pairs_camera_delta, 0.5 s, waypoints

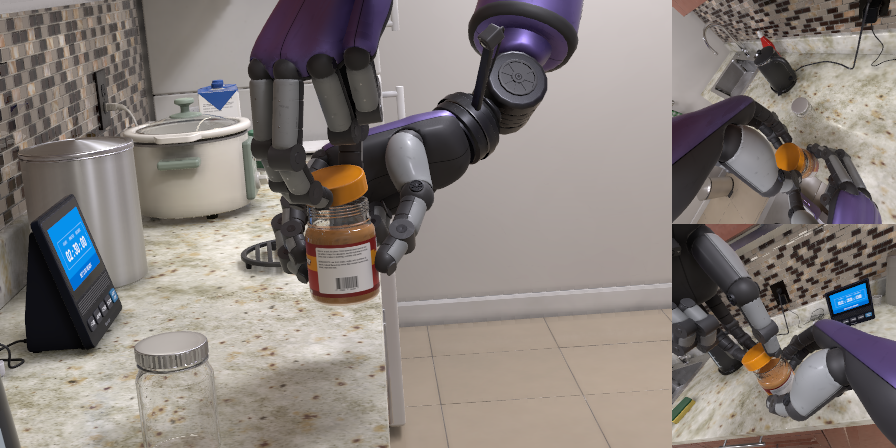R 10 34 1257, -20 73 -66, -95 1 30, 69, tips 26 35 218, 41 129 220, 10 129 219, -18 75 98, -39 74 89. L -9 -57 1217, 19 90 39, 49 -43 76, 64, tips 26 -35 218, 41 -124 219, 11 -126 219, -18 -75 98, -39 -73 89. Camera 476, -8 -97 -22

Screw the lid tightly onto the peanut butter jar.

R: position x=+0 y=-2 z=+0 rotation rx=-0.1 ry=+0.0 rz=+0.0 grip=-15 thumb thumb_x=+4 thumb_y=+28 thumb_z=-5 index index_x=-1 index_y=-13 index_z=-2 middle middle_x=+0 middle_y=-14 middle_z=-4 ring ring_x=-1 ring_y=+0 ring_z=+0 little little_x=+1 little_y=+0 little_z=+0 | L: position x=+5 y=+5 z=+8 rotation rx=-0.4 ry=+0.0 rz=+0.3 grip=-15 thumb thumb_x=+2 thumb_y=-27 thumb_z=-5 index index_x=-2 index_y=+13 index_z=-3 middle middle_x=+0 middle_y=+14 middle_z=-4 ring ring_x=+0 ring_y=-1 ring_z=-1 little little_x=+1 little_y=+1 little_z=+1
